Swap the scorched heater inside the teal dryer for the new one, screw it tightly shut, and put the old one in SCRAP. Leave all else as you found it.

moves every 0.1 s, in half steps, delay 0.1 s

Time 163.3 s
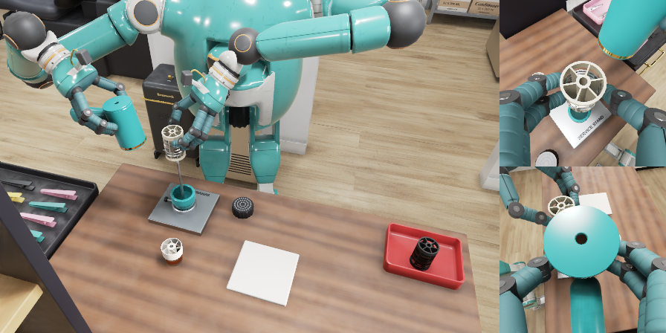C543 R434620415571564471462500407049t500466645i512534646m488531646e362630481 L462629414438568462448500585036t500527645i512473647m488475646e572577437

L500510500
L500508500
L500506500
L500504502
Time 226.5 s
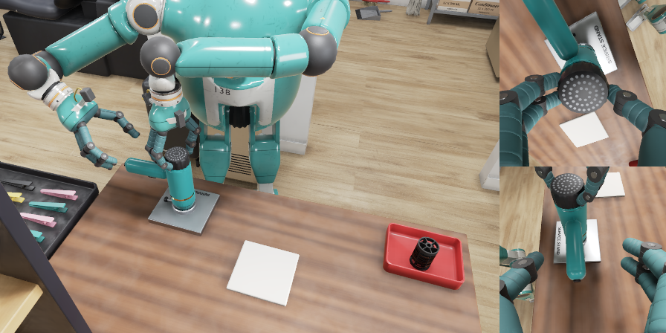C543 R430641418573565478471500404086t500448645i512550646m488551646e360635492 L461642412500600499573500568044t500533645i512471647m488471646e532591434

hold
L496498502500512500500
L496498502500520500500
L496498502500524500500
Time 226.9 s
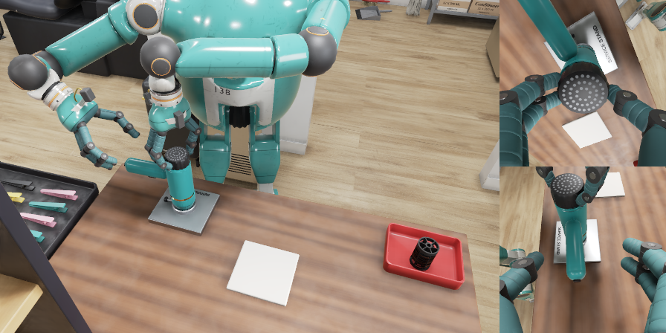C543 R430641418573565478471500404086t500448645i512550646m488551646e360635492 L461642412500600499577500564044t500533645i512471647m488471646e532591434

L496498502502524500500
L496498502502522500500
L496498504500520500500
L496498504500514500500
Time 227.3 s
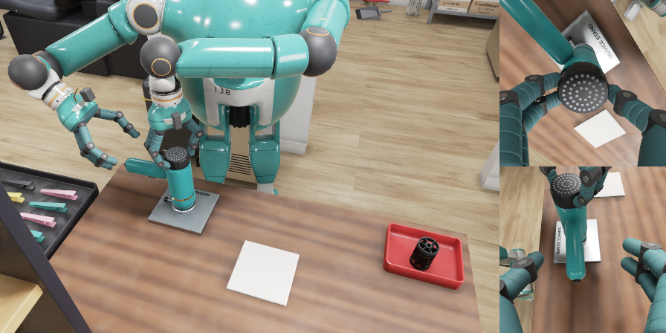C543 R430641417573565478471500404086t500448645i512550646m488551646e360635492 L461642412500600500585500552045t500533645i512471647m488471646e532591434

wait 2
Lt500481495i500514496m500514496
Lt500494499i500505499m500505499
Lt500501500i500499500m500499500
Lt500502500i500498500m500498500
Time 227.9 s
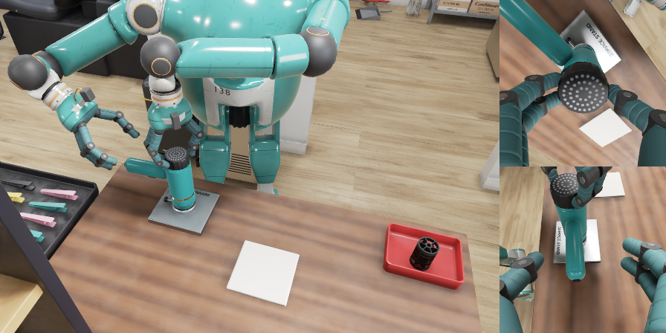C543 R429641417573565478471500404086t500448645i512550646m488551646e360635492 L461641412500600499588500548046t500534645i512470647m488471646e532591434

Lt500502500i500497500m500497500
Lt500503500i500495500m500496500
L500500500t500512500i500487500m500486500
Lt500519500i500480500m500479500
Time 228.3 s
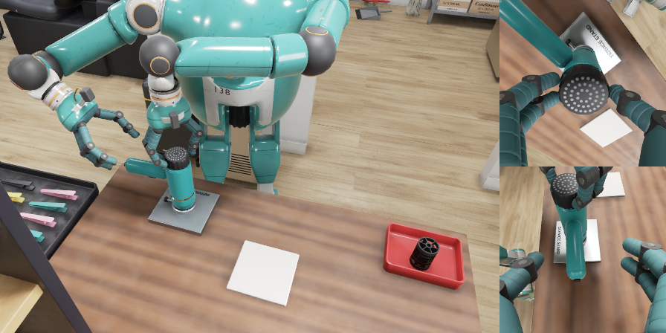C543 R429641418573565478471500404086t500448645i512550646m488551646e360635492 L460641413500600500588500547057t500539646i512465647m488465647e532591434

Lt500515500i500482500
hold
hold
hold
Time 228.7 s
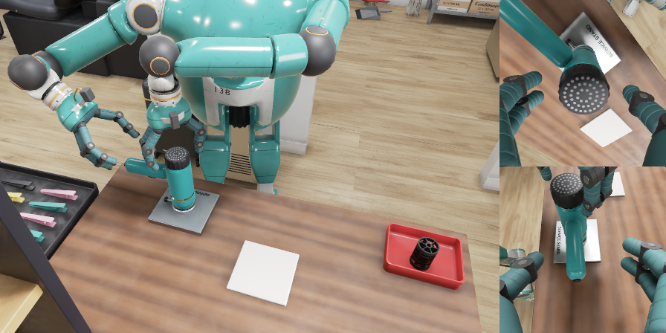C543 R429641418573565478471500404086t500448645i512550646m488551646e360635492 L460641413500600500588500547090t500554646i512447647m488447646e532591434

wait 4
R498498500 L500498500
R488494498 L500482500
R474488496 L504464500498496500500
R462482494 L516454500494480506500
R454480492 L530452502490464512500
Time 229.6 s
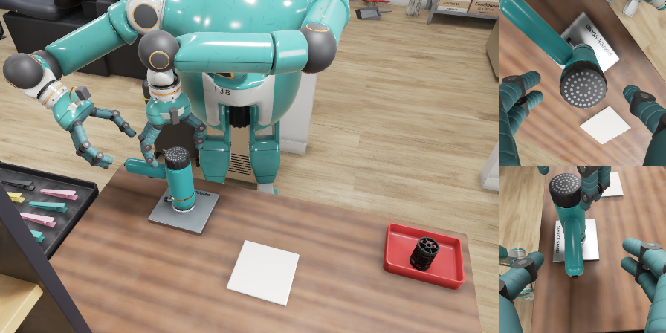C543 R426639417573564478471500404086t500448645i512550646m488551646e359633492 L461636413500600498587501550090t500554646i512447647m488447646e534587434

R452478492 L548458500484444522500
R454478492 L562468503482430530500
R464482494 L568474503486424536500e618508501
R476486496 L566474503488422538500e612514509
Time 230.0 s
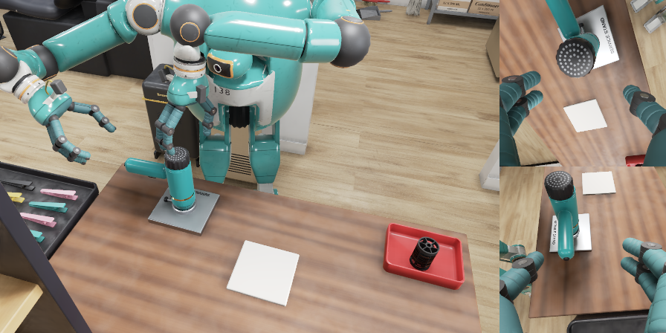C543 R416635415573564478471501404086t500448645i512550646m488551646e358631493 L470628413487598485561520577090t500554646i512447647m488447646e550585433

R488494496 L564476505492426540500
L558480504496436540500
R500500500 L542484502498454532500
L526490500500472520500
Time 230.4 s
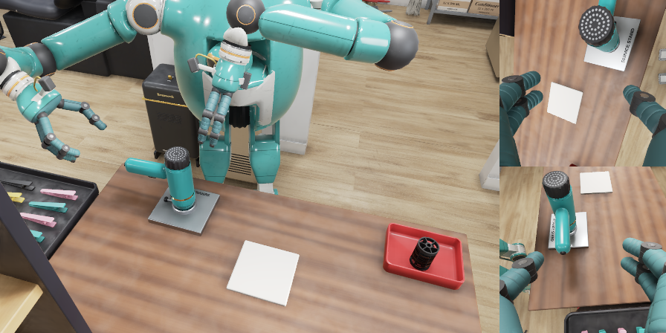C543 R413633415573564478471500404086t500448645i512550646m488551646e357629492 L484623413471590467504536593090t500554646i512447647m488447646e574588436

L510496500500486510500
hold
hold
hold
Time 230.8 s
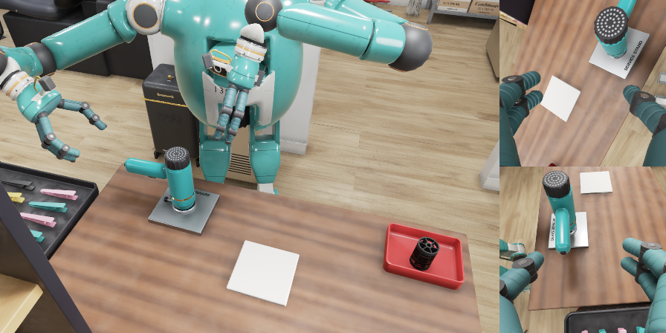C543 R413633415573565478471500404086t500448645i512550646m488551646e357629492 L487621413467586462488536593090t500554646i512447647m488447646e579589438

hold
hold
hold
hold
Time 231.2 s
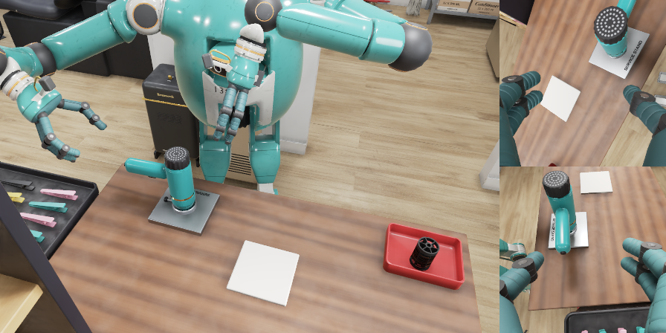C543 R413633415573565478471500404086t500448645i512550646m488551646e357629492 L487621413467586462488536593090t500554646i512447647m488447646e579589438

hold
hold
hold
hold
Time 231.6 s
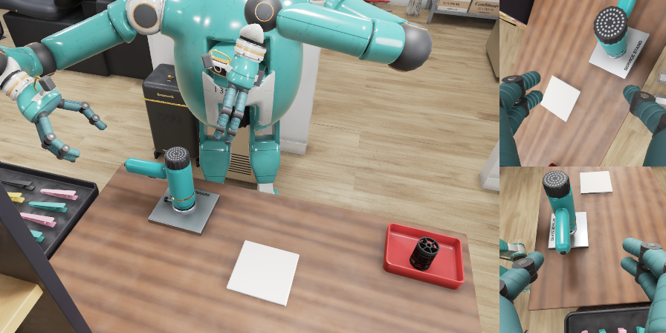C543 R413633415573565478471500404086t500448645i512550646m488551646e357629492 L487621413467586462488536593090t500554646i512447647m488447646e579589438

done
